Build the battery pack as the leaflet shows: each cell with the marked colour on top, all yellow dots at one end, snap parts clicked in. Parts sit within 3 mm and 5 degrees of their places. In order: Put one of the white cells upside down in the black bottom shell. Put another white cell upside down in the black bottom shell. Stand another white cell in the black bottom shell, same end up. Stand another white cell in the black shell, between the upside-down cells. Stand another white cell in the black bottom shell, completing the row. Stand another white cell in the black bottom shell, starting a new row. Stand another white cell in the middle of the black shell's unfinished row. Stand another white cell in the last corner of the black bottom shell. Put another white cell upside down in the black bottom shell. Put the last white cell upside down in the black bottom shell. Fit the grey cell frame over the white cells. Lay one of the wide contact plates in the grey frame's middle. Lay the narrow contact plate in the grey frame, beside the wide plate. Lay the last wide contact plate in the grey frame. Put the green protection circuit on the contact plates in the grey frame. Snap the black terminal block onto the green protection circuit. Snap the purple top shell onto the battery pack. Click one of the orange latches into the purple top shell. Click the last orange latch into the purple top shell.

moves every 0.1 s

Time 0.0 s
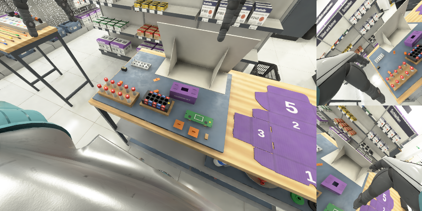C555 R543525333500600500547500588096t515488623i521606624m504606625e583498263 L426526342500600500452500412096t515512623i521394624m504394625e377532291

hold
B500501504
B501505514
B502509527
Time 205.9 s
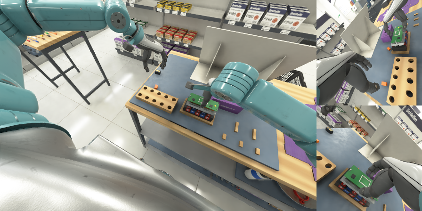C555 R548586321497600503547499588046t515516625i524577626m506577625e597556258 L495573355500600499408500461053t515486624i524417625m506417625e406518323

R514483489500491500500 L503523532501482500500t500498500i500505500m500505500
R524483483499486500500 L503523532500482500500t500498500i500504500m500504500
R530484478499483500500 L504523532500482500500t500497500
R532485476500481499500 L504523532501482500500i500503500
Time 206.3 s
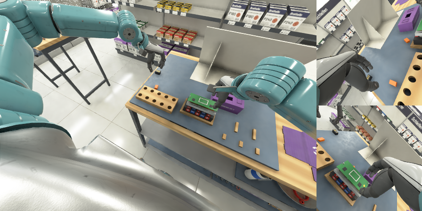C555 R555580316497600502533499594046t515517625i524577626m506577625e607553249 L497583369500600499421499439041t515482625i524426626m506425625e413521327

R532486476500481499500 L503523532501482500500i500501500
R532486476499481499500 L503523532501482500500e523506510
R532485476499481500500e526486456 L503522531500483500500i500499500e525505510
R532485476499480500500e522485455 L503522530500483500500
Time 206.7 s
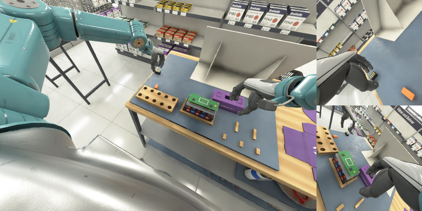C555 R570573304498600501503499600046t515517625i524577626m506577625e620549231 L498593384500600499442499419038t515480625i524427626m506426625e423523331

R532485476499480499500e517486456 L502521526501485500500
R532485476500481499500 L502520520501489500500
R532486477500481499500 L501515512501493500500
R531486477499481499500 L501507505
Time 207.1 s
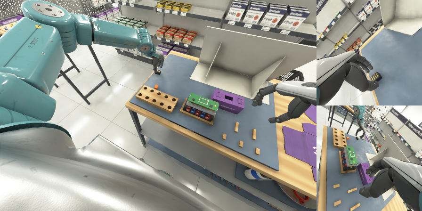C555 R582567295499600501478499598046t515517625i524577626m506577625e626544213 L499601392500600499456499410038t515480625i524427626m506426625e431527334

R528487479499483499500
R522490483500486500500
R514494489500491500500
hold
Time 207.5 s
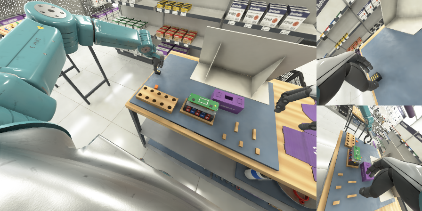C555 R593562287500600501456499590046t515517625i524577626m506577625e627541203 L499602393500600500457500410038t515480625i524427626m506426625e431527334

hold
R500500501
hold
hold
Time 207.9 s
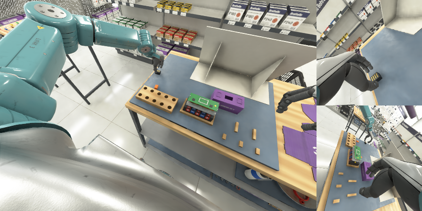C555 R593562287500600500456500590046t515517625i524577626m506577625e627541203 L499602393500600500457500410038t515480625i524427626m506426625e431527334

L499505500
L499509500
L499512500
L500510501
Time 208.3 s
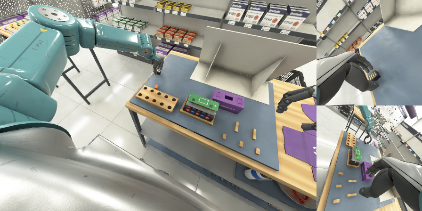C555 R593562287500600500456500590046t515517625i524577626m506577625e627541204 L499605393500600500457500410038t515480625i524427626m506426625e431529334

L501506500
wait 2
L500500500
hold
Lt500495500i500506500m500505500
hold
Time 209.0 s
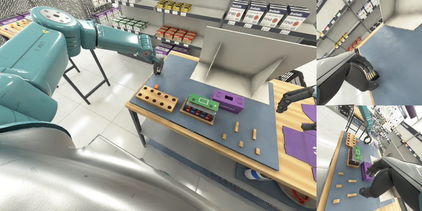C555 R593562287500600500456500590046t515517625i524577626m506577625e627541204 L499606393500600500457500410037t515479625i524428626m506428625e432530334

Lt500495500i500506500m500505500
Lt500495500i500506500m500505500
Lt500495500i500506500m500505500
Lt500495500i500506500m500505500
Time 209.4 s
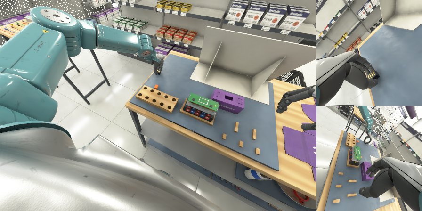C555 R593562287500600500456500590046t515517625i524577626m506577625e627541204 L499606393500600500457500410022t515473625i524436626m506434625e432530334

Lt500495500i500506500m500505500
Lt500495500i500506500m500505500
Lt500500499i500501500m500502500
Lt501492497i499505498m500503498
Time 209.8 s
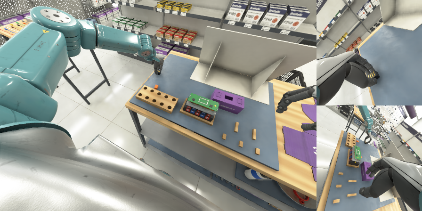C555 R593562287500600500456500590046t515517625i524577626m506577625e627541204 L499606393500600500457500410017t515471625i524440626m506438626e432530334

Lt502484495i498508497m500506497
Lt502478493i498511496m500508496
hold
L500499500
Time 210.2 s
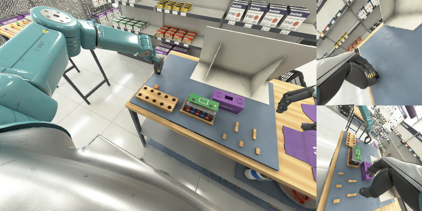C555 R593562287500600500456500590046t515517625i524577626m506577625e627541204 L499606393500600500457500410015t515469624i524440626m507439625e432530334

L502494497
L506486492
L513480482
L520476470
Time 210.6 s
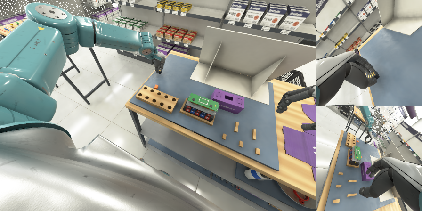C555 R593562287500600500456500590046t515517625i524577626m506577625e627541204 L502601389500600500457500410015t515469624i524440626m507439625e431527334

L526474461e503482499
L529472458499501500500e510481500
L529473458e513482500
L529473458e516484500
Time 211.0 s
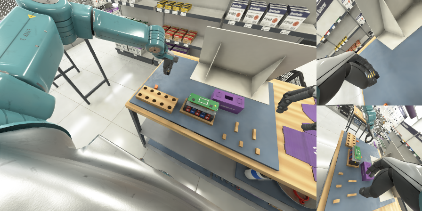C555 R593562287500600500456500590046t515517625i524577626m506577625e627541204 L513590372500600499456500410015t515469624i524440626m507439625e434520334

L529475457500501500500e520485500
Re500498499 L530477456e523484499
L531484455e529488499
L532490454499501500500e533488499
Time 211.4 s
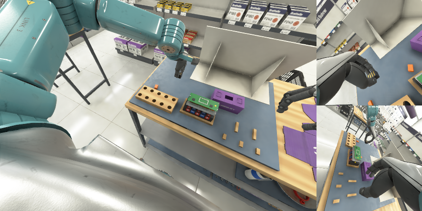C555 R593562287500600500456500590046t515517625i524577626m506577625e627541203 L525581354500600500456500410015t515469624i524440626m507439625e443514333

L532496452
L533496452500501500500
L533497453500501500500
L532498453e543496491
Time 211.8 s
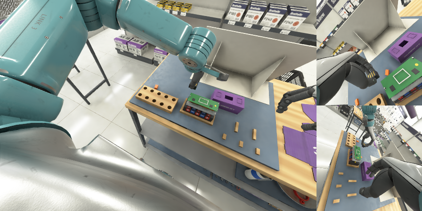C555 R593562287500600500456500590046t515517625i524577626m506577625e627541203 L539579334500600500454500411015t515469624i524440626m507439625e459511331

L527503460499501500500e537497490
L519510472t503480494
L510512485500501500500
hold
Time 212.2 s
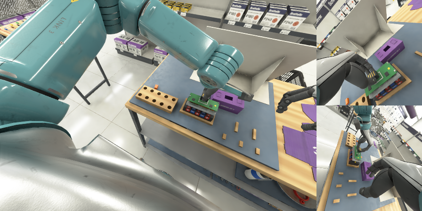C555 R593562287500600500456500590046t515517625i524577626m506577625e627541203 L547582321500600499453499412015t515469624i524440626m507439625e471512328

hold
hold
hold
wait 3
L500501500500497499500t504473489i497515494m499512494
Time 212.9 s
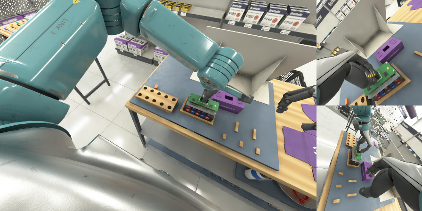C555 R593562287500600500456500590046t515517625i524577626m506577625e627541203 L547582321500600499453499412015t515469624i524440626m507439625e471512328

L499502500500494498500t505471488i497516494m499513494
L499503500500495499500
L500502500
L500502500
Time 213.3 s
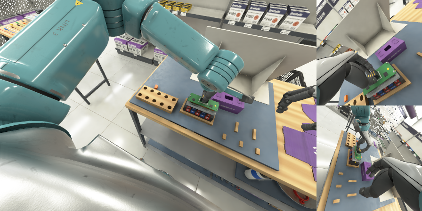C555 R593562287500600500456500590046t515517625i524577626m506577625e627541203 L547583321501600499459500409014t516468624i525440626m507439625e472513328

L500503500
L500503500
L500503500
L500503500
